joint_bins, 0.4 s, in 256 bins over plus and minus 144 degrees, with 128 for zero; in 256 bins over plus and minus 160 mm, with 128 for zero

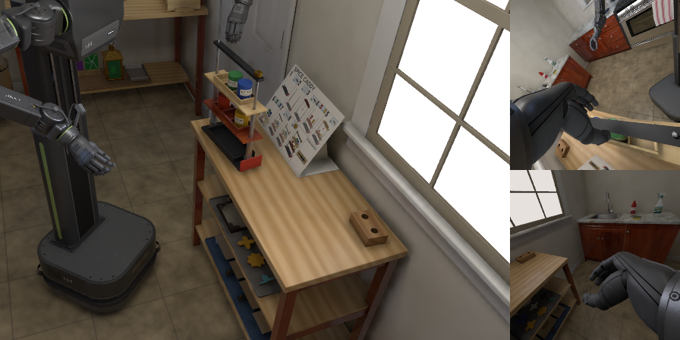R joints 76 102 -124 136 -24 -34 160, 370 -330 303, 46 54 -71, 77 -64 0, 24, tips 13 21 104, 18 58 106, 3 58 105, -11 58 103, -23 60 91. L joints 118 72 -116 96 132 -74 -68, 455 314 472, 0 0 -100, -8 100 0, 46, tips 13 -10 105, 18 -69 105, 3 -69 105, -11 -69 102, -23 -71 91. Torso joints 922. Base. Camera 1112 -1250 1240, -24 74 -63, 92 38 11

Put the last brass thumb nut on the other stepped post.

128 128 128 128 128 128 128 76 128 128 128 128 128 128 128 128 128 128 128 128 128 128 128 128 128 128 128 128 128 128 146 128 128 128 128 128 128 128 128 128 128 128 128 128 128 128 128 80 213 120
